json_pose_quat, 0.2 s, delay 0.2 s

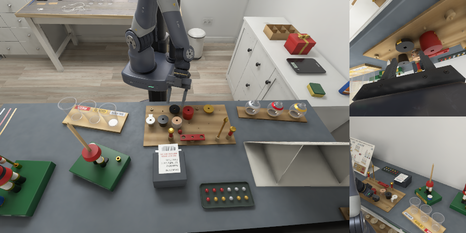R 310 263 69, 64 1 -76, -1 100 0, 60. Base. Camera 839 378 667, -59 -13 -79, -25 97 3
{"arm": {"position": [0.310, 0.263, 0.069], "rotation": [0.343, -0.005, 0.939, 0.002], "gripper": 0.060}, "base": [0.000, 0.000, 0.000]}

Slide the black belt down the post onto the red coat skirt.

{"arm": {"position": [0.310, 0.262, 0.060], "rotation": [0.343, 0.003, 0.939, -0.002]}}
